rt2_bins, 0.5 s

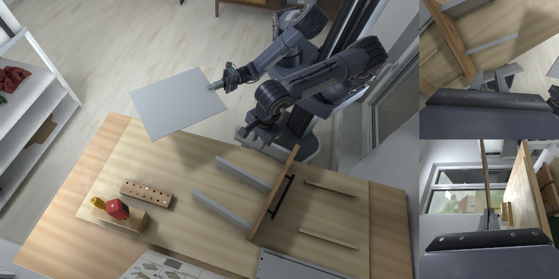R 554 -117 196, 99 -10 2, 1 -7 -100, 2. L 601 239 291, 0 0 -100, 0 -100 0, 26. Base. Camera 947 489 988, -27 -43 -86, -83 56 -2

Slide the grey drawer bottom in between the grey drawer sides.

0 153 134 105 116 131 177 255 128 128 128 128 128 128 195 128 128 128
